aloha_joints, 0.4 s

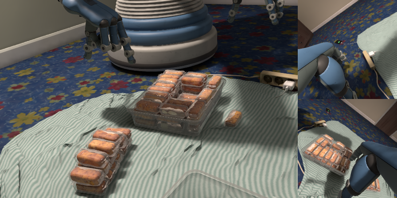R joints 60 51 -9 96 -51 77 1, 140 -650 232, 0 0 -100, 100 0 0, 111, tips 26 -18 196, 27 168 197, 11 70 120, -19 64 107. L joints 67 -6 43 83 27 66 -49, 498 -96 241, 0 0 -100, -100 0 0, 154, tips 26 17 196, 37 -167 198, 7 -168 200, -22 -169 194. Torso joints 16. Camera 761 -1420 546, -47 76 -45, 87 48 -9
[1.174, -0.110, 0.751, 1.446, 0.466, 1.150, -0.848, 1.00, 0.026, 0.017, 0.196, 0.037, -0.167, 0.198, 0.007, -0.168, 0.200, -0.022, -0.169, 0.194, 1.055, 0.885, -0.159, 1.670, -0.898, 1.350, 0.021, 0.72, 0.026, -0.018, 0.196, 0.027, 0.168, 0.197, 0.011, 0.070, 0.120, -0.019, 0.064, 0.107, 0.016]

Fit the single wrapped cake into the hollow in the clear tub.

[1.174, -0.110, 0.751, 1.446, 0.466, 1.150, -0.848, 1.00, 0.026, 0.017, 0.196, 0.037, -0.167, 0.198, 0.007, -0.168, 0.200, -0.022, -0.169, 0.194, 1.128, 0.831, -0.151, 1.677, -0.831, 1.269, 0.013, 0.57, 0.027, -0.003, 0.198, 0.027, 0.146, 0.199, 0.010, 0.070, 0.120, -0.018, 0.064, 0.107, 0.016]
